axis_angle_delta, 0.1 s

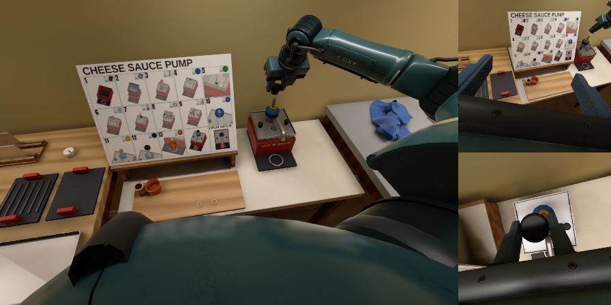R 547 -410 262, 40 -10 -91, -28 -96 -1, 36. L 291 295 532, 72 -56 -40, -63 -78 -6, 110. Base. Head -25 52. Camera 97 -32 643, 56 -26 -79, -42 -91 0

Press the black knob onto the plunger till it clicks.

right position: 0.6 -1.1 -1.9; rotation: -0.24 -0.45 -0.86 0.6; gripper: 2.6
left position: 0.0 0.0 0.0
